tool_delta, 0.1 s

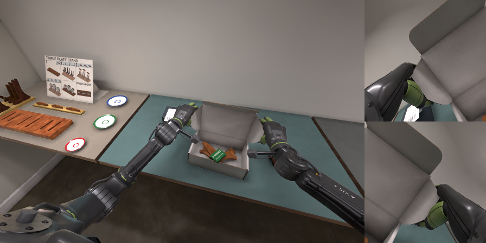R 338 443 439, 11 72 68, 13 -69 71, 54, tips 17 13 125, 24 81 125, 7 82 126, -10 40 66, -21 39 59. L 52 439 537, 32 71 62, -32 70 -63, 53, tips 18 -13 125, 24 -81 126, 6 -81 125, -10 -40 66, -21 -39 59. Base. Camera 592, 0 66 75, 100 0 0

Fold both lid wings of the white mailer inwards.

R491504492511508495499t501500501i500500500m500500500r500500500l500500500 L490495491489508505499t501499501i500500500m500500500r500500500l500500500 B500500500
